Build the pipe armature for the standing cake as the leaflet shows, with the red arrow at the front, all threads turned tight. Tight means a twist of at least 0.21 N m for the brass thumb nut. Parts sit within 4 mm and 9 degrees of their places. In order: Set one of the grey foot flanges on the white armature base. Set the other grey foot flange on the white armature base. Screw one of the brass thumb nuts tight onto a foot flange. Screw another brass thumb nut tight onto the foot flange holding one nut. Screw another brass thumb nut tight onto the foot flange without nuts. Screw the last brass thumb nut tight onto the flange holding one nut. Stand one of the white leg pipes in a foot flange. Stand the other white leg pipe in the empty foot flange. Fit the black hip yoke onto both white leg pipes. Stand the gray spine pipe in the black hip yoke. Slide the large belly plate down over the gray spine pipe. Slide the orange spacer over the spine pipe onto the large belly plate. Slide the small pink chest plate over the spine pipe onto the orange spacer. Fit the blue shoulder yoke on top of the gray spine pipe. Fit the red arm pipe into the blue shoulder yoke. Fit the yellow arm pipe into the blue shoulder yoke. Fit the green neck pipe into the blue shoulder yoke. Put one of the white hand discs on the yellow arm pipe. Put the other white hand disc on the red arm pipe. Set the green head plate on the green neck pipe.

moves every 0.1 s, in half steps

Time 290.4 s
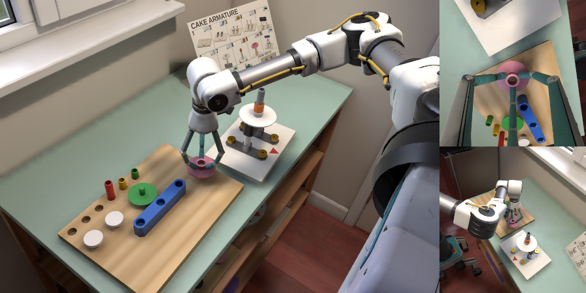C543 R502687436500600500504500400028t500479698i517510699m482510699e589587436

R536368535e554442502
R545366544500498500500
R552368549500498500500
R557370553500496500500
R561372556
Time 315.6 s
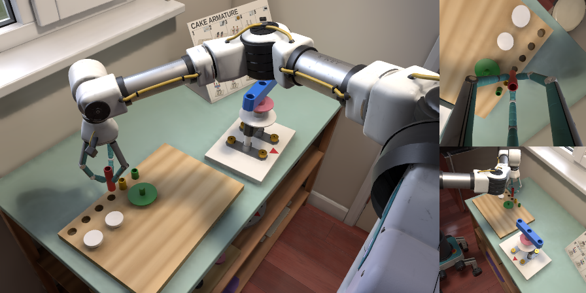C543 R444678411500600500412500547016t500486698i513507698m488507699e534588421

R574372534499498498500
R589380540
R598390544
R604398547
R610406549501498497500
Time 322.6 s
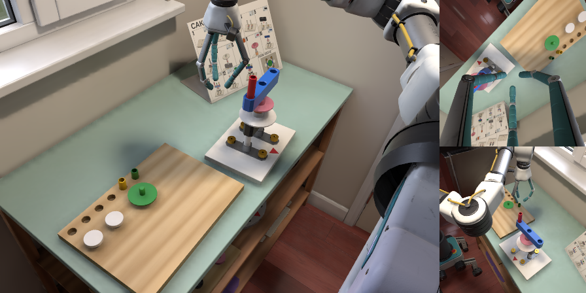C543 R508628445500600501404500527033t500477699i520512700m480511700e600567436

R376574445500470500500
R379578446501470502500
R380580445501468502500
R383584446499468503500
R384588448498468501500
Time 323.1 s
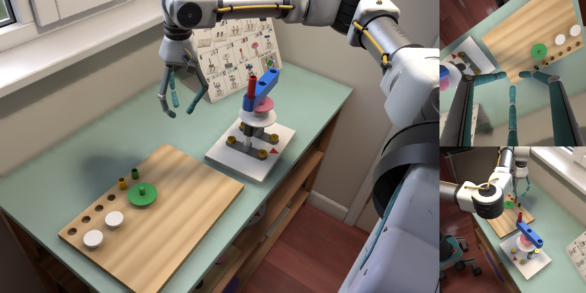C543 R484643435500600501400500507033t500477699i520512700m480511700e578570437

R385592449498468501500
R388594450500468500500
R389596449501470502500e393542472
R393600452501470502500
R399604453501472502500
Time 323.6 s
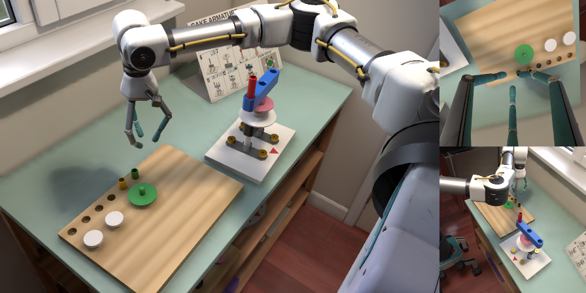C543 R463662426501600500401501486033t500477699i520512700m480511700e556578432

R408604457501474502500
R421600464501478502500
R438590470501482502500
R455578477501486502500
R471562484501490502500
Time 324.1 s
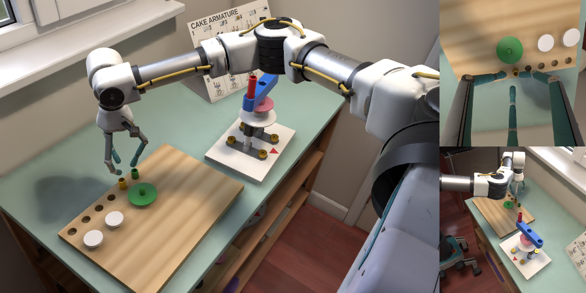C543 R450679421501600500404501474033t500477699i520512700m480511700e540588424

R483550489e474522482
R490534494e484514488
R494524494
R498514497
hold
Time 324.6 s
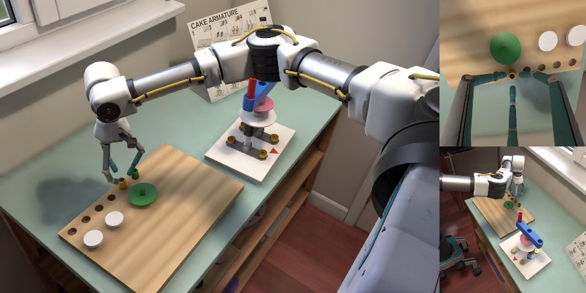C543 R447687420500600500404500471033t500477699i520511700m480511700e537592422

hold
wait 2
R501508497
R503522498
R503534498
R501538497
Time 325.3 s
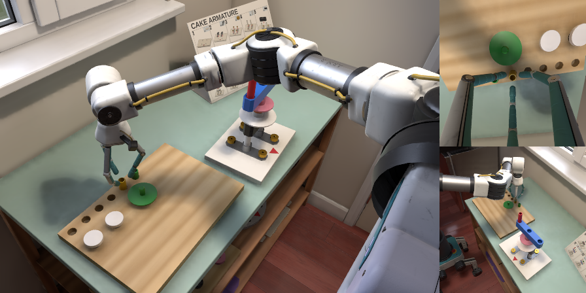C543 R447690420500600500404500471033t500477699i520511700m480511700e537593421

R501534497
R501524497
R501514497
hold
hold
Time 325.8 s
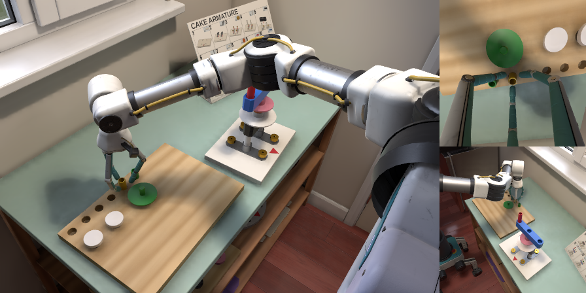C543 R447695420500600500404500471033t500477699i520511700m480511700e536596420

Rt500503500i497499500m503498500
Rt500508500i493496500m505497500
Rt500510500i496497500m505497500
Rt500505500i496497500m505497500
Ri499499500m502499500
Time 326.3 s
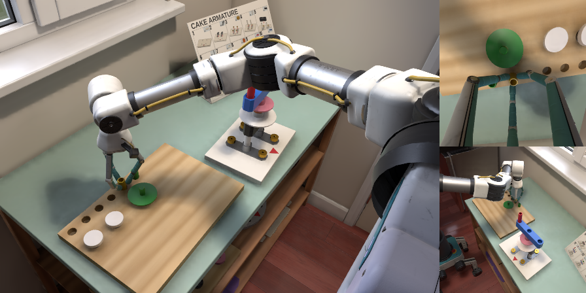C543 R447695420500600500404500471019t500486700i515508700m485508700e536596420

Rt500504498i493496497m507496497
Rt500509497i488494496m511494496
Ri488493496m512493495
hold
Rt500508497m512493495
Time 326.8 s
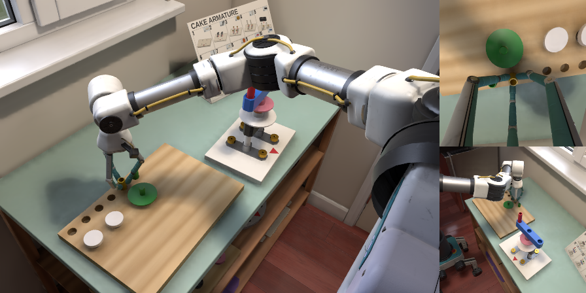C543 R447695420500600500404500471016t500487699i513507699m487507699e536596420

Ri488494495
Ri487494495
Rt500509497i487493495
Rm513493495
Ri487493495
R501494497
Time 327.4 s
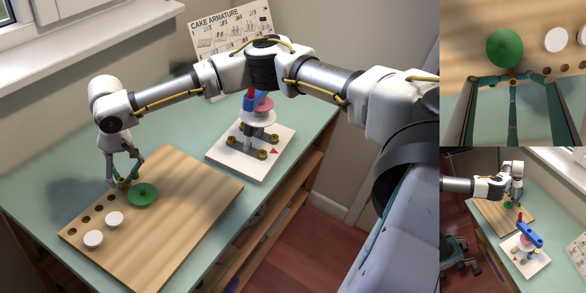C543 R447695420500600500404500471015t500487698i513507699m487507699e536596420

R501484497
R501468497
R504448500
R512430505
R533412518e536452532
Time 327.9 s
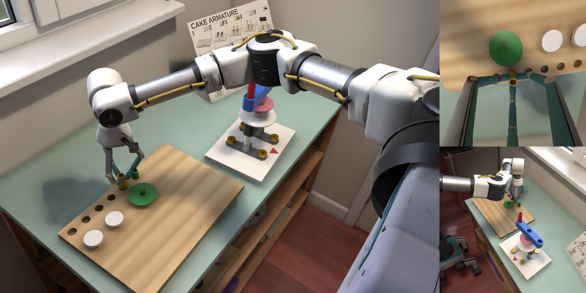C543 R448689420500600500404500471015t500487698i513507699m487507699e538593422

R558402534500498500500
R580398549
R594400558
R600404561
R603410562
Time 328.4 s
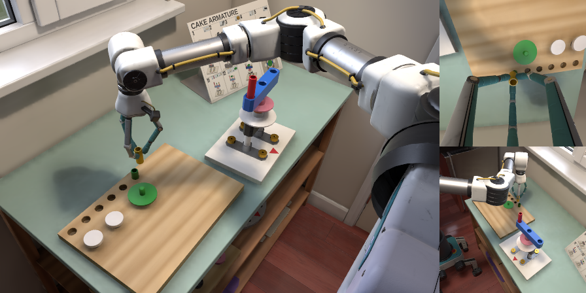C543 R462671429499600500404499470015t500487698i513507699m487507699e553583431

R607414564499498498500
R608416566e601458526
R608418566e607458520
R609418568
R610422567
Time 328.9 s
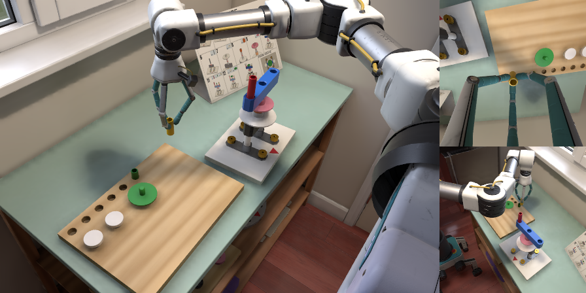C543 R480657441500600500405500470015t500487698i513507699m487507699e574575436

R611422569499498498500
R611424569
R613428568
R614430569e593480494
R614432569502498499500e590482489
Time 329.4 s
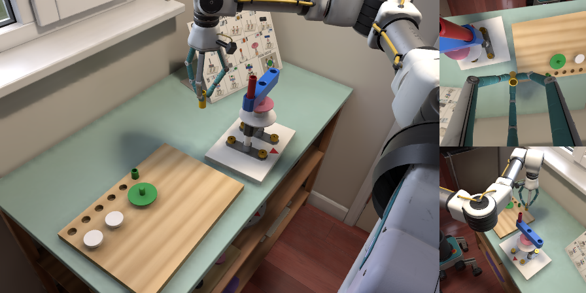C543 R503642457500600500405500469015t500487698i513507699m487507699e593571437

R615432571e586484486
R615434571e583488484
R618438572e575492483
R619442574e568492483
R620446573499498498500
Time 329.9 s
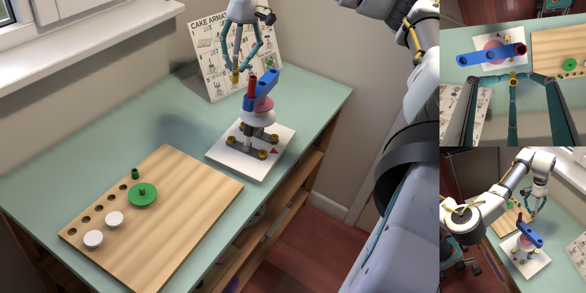C543 R525630471500600500405500468015t500487698i513507699m487507699e609568434

R619452574
R613462568
R604474564
R589488553
R573502542
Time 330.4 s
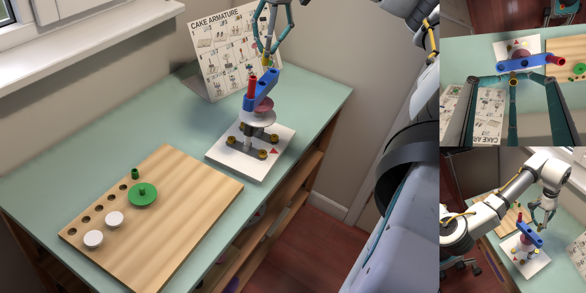C543 R544624484500600499406500467015t500487698i513507699m487507699e619568431

R552514528
R535520517
R518522508502500499500
R508518502
hold
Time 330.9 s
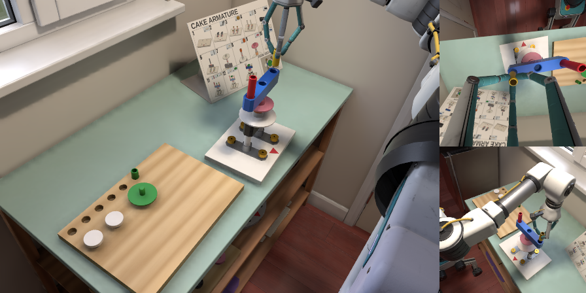C543 R553627490500600500406500467015t500487698i513507699m487507699e622570430

R501504497
R501500497
hold
hold
hold
R502506495498500505500
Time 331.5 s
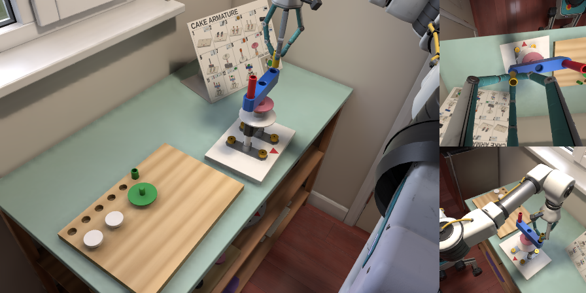C543 R553628490500600500406500467015t500487698i513507699m487507699e622570430

R502514495499500510500
R503518494
R502516495
R502514495
R500512496
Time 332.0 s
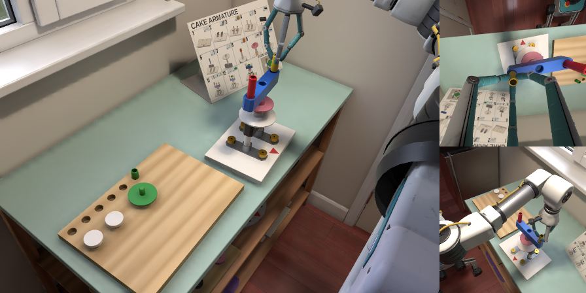C543 R553632490496600499406496467015t500487698i513507699m487507699e625571429

R500514496
R500518496
R500520496
R501520497
R501514497i486492494m513492495
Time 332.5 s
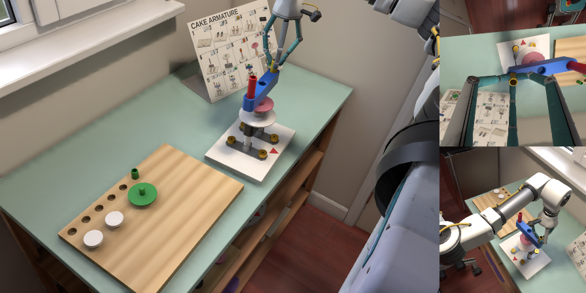C543 R553636490496600499406496467015t500487698i513507699m487507699e625571429

hold
hold
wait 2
Rt500505499i493496498m507496498
Rt500500501i500500501m500500501
Rt500499500i501500500m499500500
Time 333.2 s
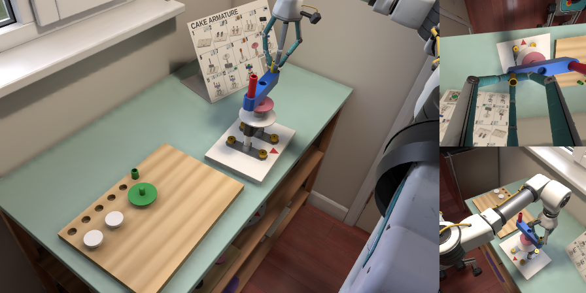C543 R553637490496600499406496467017t500486699i513507699m486507700e625571429

Rt500499499i501501499m499501499
Rt500498499i501501499m499501499
Rt500497500i502501500m498501500
Rt500493500i505503500m495503500
Rt500494501i505503501
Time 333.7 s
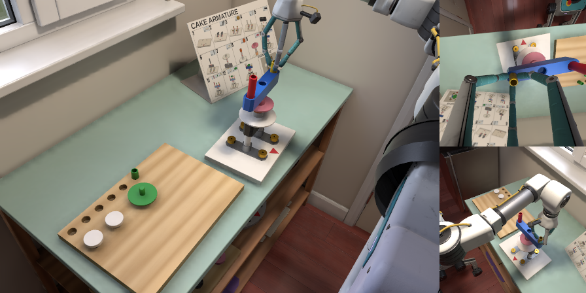C543 R553637490496600499406496467023t500483699i516509699m484509699e625571429

Rm497502500
hold
Rt500499500
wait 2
R500482496
R500464496
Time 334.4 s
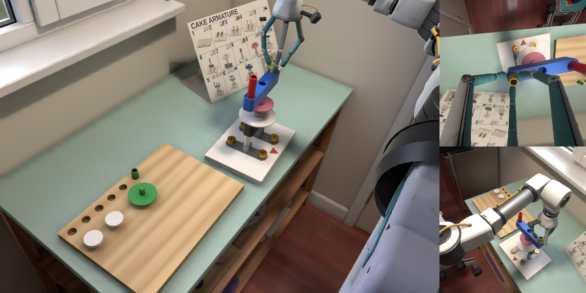C543 R553636490496600499406496467033t500477699i520511700m480511699e625571429

R496438493
R490420490
R463426475500498500500
R436446458e462484514
R405480441e453490519
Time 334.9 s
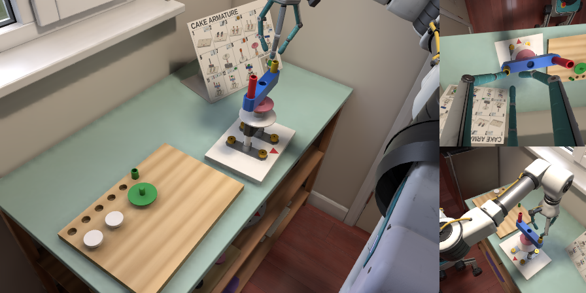C543 R549625487496600499406496467033t500477699i520511700m480511699e622569430

R389506431e445492521
R380530425499498498500e441500521
R378544424e434500521
R377554422
R379560423
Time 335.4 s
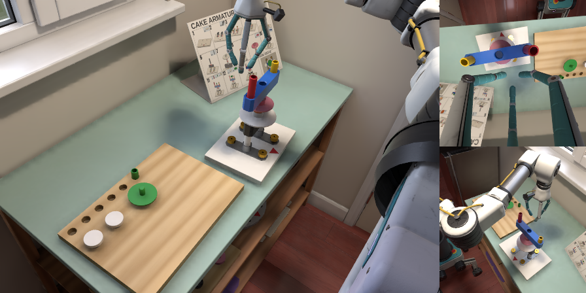C543 R525631473497600499406497466033t500477699i520511700m480511699e611569434

R380562425502498499500
R383566425
R383570425
R384572427e410520511
R384574427500498500500e404520508
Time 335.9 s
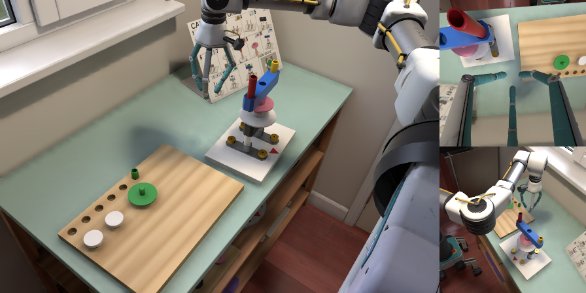C543 R502644459498600500406498465033t500477699i520511700m480511699e595572437

R385576429e397522504
R388578430
R388580430502498499500
R390582430
R390584430
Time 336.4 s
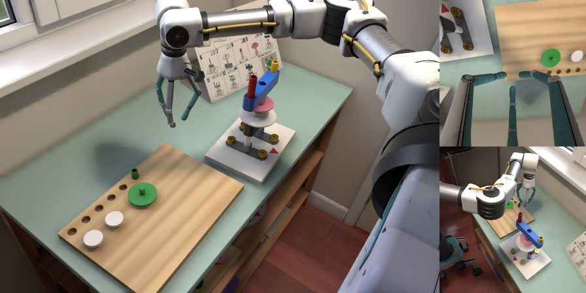C543 R483658447499600500407499464033t500477699i520511700m480511699e574576436

R394588433
R395590435500498500500e389544470
R404588439e396542466
R413582446
R429574455
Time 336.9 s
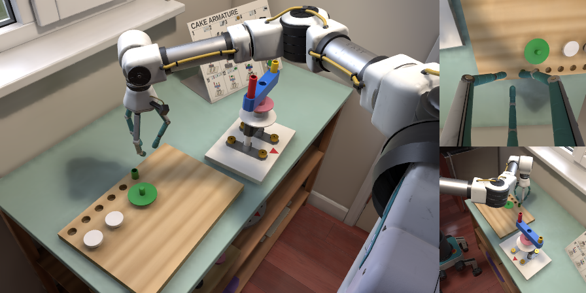C543 R461677434500600499407500463033t500477699i520511700m480511699e553584431

R445566462
R460552474
R473542481
R483530486
R492522490
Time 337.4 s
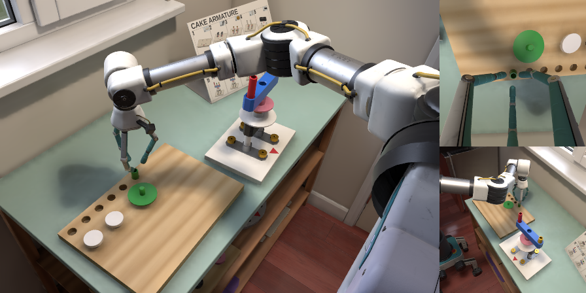C543 R455687430500600500407500463033t500477699i520511700m480511699e544591426

hold
R498504497502500499500
hold
hold
hold
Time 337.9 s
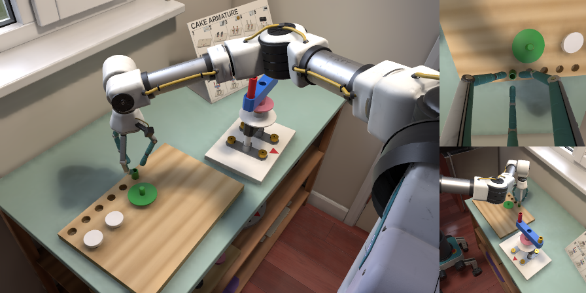C543 R454688430500600500407501463033t500477699i520511700m480511699e543592425

R501498497
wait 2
R501510497
R502520499
R502532499
R502538499
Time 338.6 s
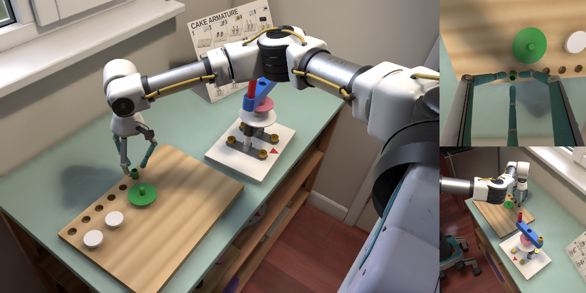C543 R454692430500600500407500463033t500477699i520511700m480511699e543593425

R501534497
R501524497
R498514497
R501506497
hold
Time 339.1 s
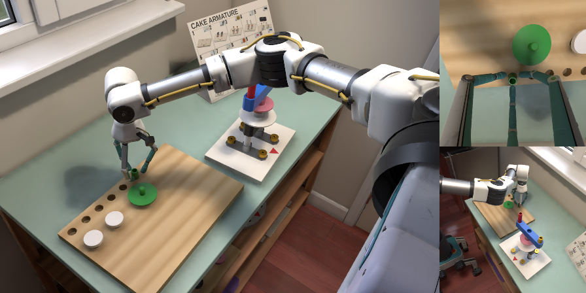C543 R454696430500600500407500463033t500477699i520511700m480511699e542596424

Rt500503500i497499500m502499500
Rt500508500i492496500m507497500
Rt500510500i495497500m509495500
Rt500505500i495497500m504498500
Rt500501500i499499500
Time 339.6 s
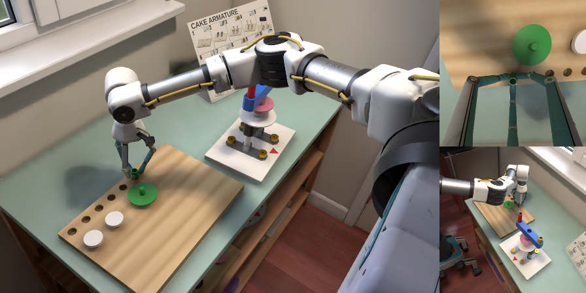C543 R454696430500600500407500463018t500485700i514508700m486508700e542596424

Rt500504498i493496497m505497498
Rt500508497i489493495m511494496
Ri490494496m510494496
Ri491495497
Rm508495497
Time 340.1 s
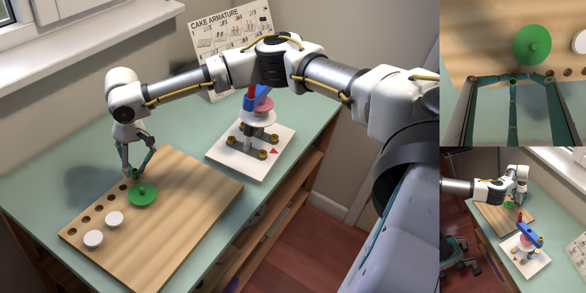C543 R454696430500600500407500463016t500486699i513507699m487508699e542596424

hold
hold
R501482497
R501466497e504480507
R501438497e507468512
R503416498e516456516
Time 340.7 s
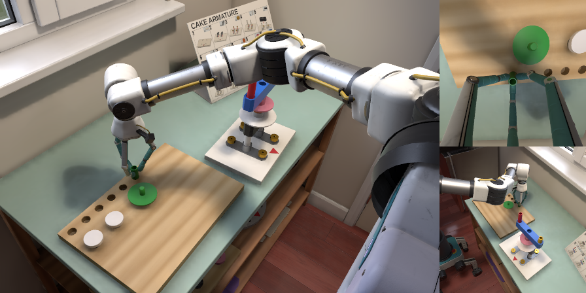C543 R454693430500600500407500463016t500486699i513507699m487508699e543594425

R523396508e535446526
R545384519
R568378528500498500500
R584378536
R596382541
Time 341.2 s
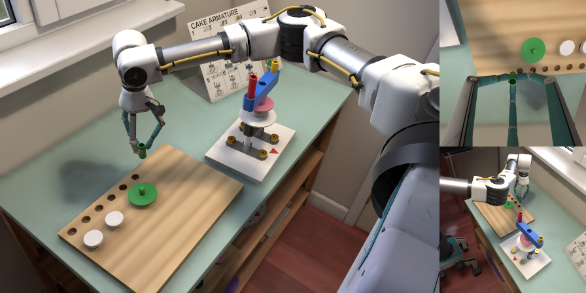C543 R462672434500600501407500462016t500486699i513507699m487508699e554583431

R602388544499498498500i490495497m509494497
R605390545
R608394546499498498500e605452520
R610398546
R611400548
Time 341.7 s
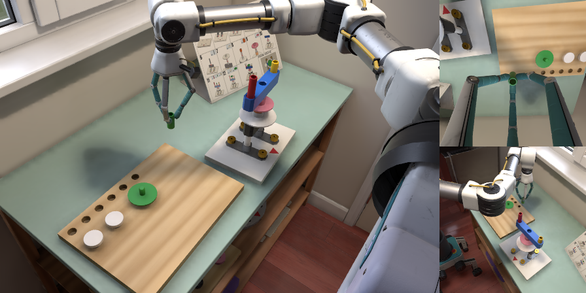C543 R482651444500600500408500461016t500486699i512507699m487507699e574574437

R614402549499498498500
R615406551
R618408551500498500500
R619412553
R621416554500498500500
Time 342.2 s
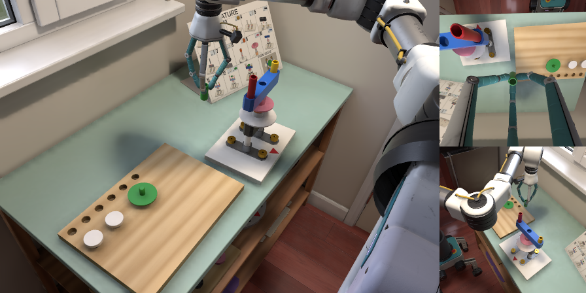C543 R502635453500600500408500460016t500486699i512507699m487507699e595568437

R624420555
R627428555499498498500
R630438556
R627458555501498497500
R619480550
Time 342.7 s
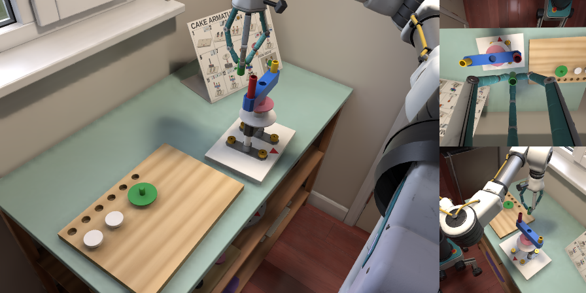C543 R528621466500600500409499459016t500486699i512507699m487507699e613567433

R598508540
R574530530
R546540518
R525542509
R513532502
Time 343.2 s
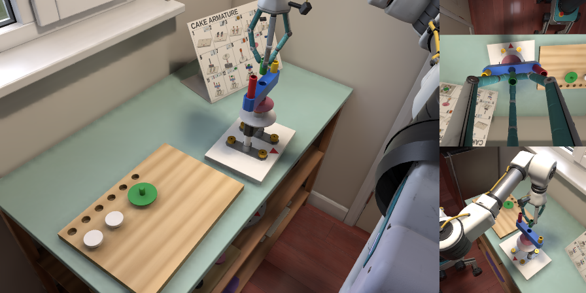C543 R542626473500600500409500459016t500486699i512507699m487507699e622569430

R503524498
R501514497
R501506497
hold
hold
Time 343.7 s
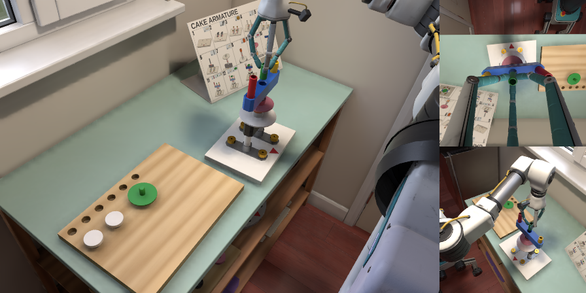C543 R543629473501600500409501459016t500486699i512507699m487507699e623570430

hold
R504506495500500504500
R505514493
R506518494500500504500
R503516494
R500514496
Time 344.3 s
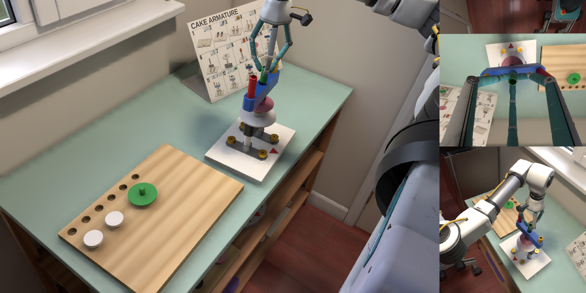C543 R543632473498600500409499459016t500486699i512507699m487507699e625571429

R500514496
R503514496
R503518496
R501520497
R501520497
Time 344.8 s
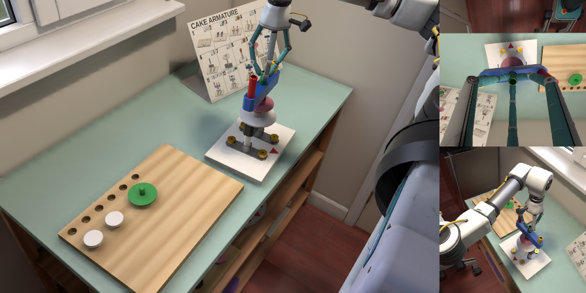C543 R543635473498600500409498459016t500486699i512507699m487507699e625571429

R501514497
hold
R500500496
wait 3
Rt500504499i493496498m507495498
Rt500501499i498499499m502498499
Rt500499500i501500500m499500500
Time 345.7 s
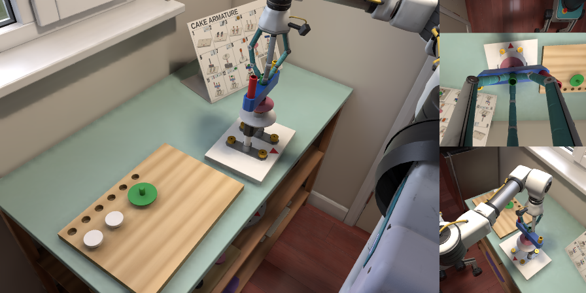C543 R543638472498600500409498459016t500486699i512507699m487507699e626572428

Rt500499500i501501500m499501500
Rt500499500i501501500m499501500
Rt500498500i502501500m498501500
Rt500494500i505503500m495503500
Rt500494500i506503500
hold
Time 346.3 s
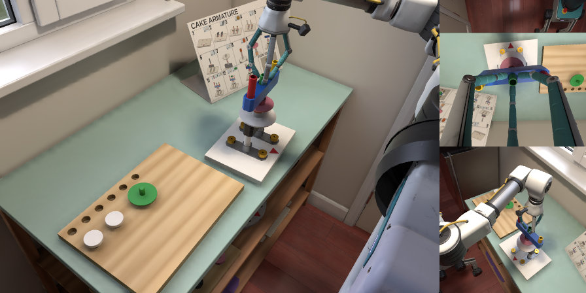C543 R543638472498600500409498459030t500479699i518511699m481511699e626572428

hold
Rt500499501
hold
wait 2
R501482497
R500462496t500498500i502501500m498502500
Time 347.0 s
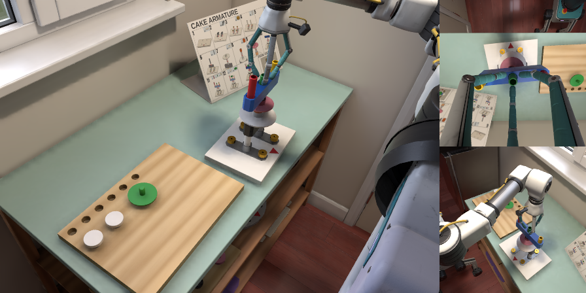C543 R543637473498600500409498459033t500477700i520512699m480511699e626572428

R493426492t500492500i507504500m493504500
R483398482500498500500t500488500i510506500m490506500
R462386464
R438394443
R415424421
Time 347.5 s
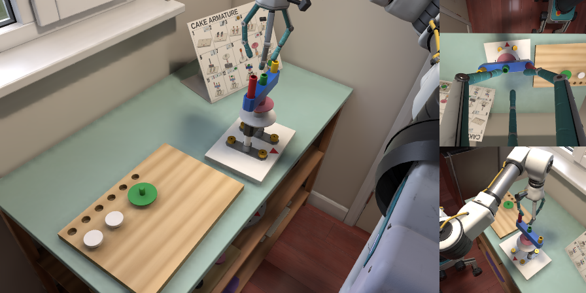C543 R537619467498600500409498458058t500464700i531518700m470518699e621569430

R397456409e435472520
R389490399e429472521
R385512397500498500500
R387532396
R388544397500498500500
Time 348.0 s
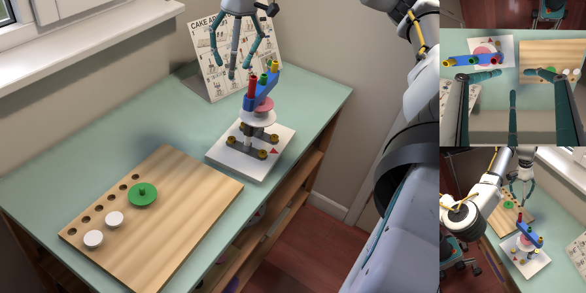C543 R516619449499600501409499458058t500464700i531518700m470518699e608565434

R390556401
R391562403
R391568403500498500500e406512511
R394572403e401512507
R396576404
